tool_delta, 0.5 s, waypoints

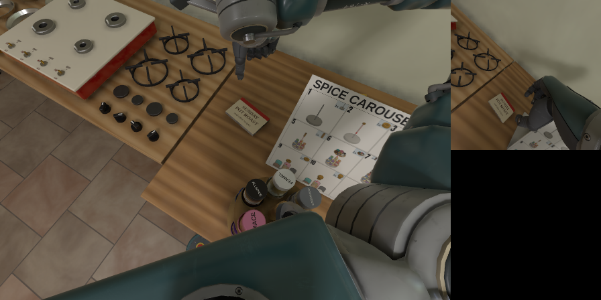R 44 347 365, -2 100 1, 37 0 93, 29, tips 15 16 124, 15 77 126, 6 44 74, -10 40 66, -21 39 60. Base. Head -17 66. Camera 643, 0 91 41, 100 0 0

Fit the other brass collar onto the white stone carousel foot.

R399617596500495569499t500500500m500500499r500500500l500500500 B500500500 E501500
